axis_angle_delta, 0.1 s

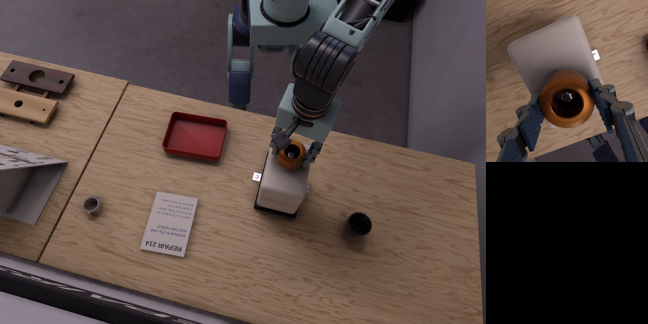R 540 -41 184, 0 -1 -100, -43 -90 1, 58. Base. Camera 854 -179 820, -42 4 -91, 4 100 3

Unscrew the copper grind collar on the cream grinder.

position: 0.0 0.1 0.1; rotation: 0.00 0.00 1.00 11.0; gripper: 4.4
base: 0.0 0.0 0.0
